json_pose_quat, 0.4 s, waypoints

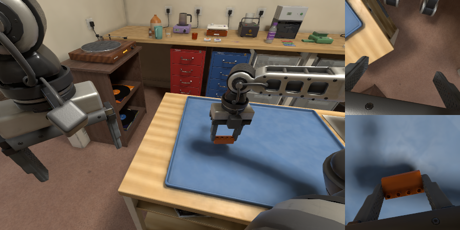R 322 -388 844, 0 0 -100, -54 -84 0, 62. L 342 -9 997, 0 0 -100, 0 100 0, 110. Base. Camera 112 -47 1225, 65 -43 -62, -55 -84 0
{"right": {"position": [0.322, -0.388, 0.844], "rotation": [0.001, -0.959, 0.284, -0.002], "gripper": 0.062}, "left": {"position": [0.342, -0.009, 0.997], "rotation": [0.000, 0.000, -1.000, 0.000], "gripper": 0.110}, "base": [0.000, 0.000, 0.000]}

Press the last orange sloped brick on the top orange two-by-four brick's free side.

{"right": {"position": [0.242, -0.455, 0.864], "rotation": [-0.002, -0.894, 0.448, -0.001], "gripper": 0.052}}
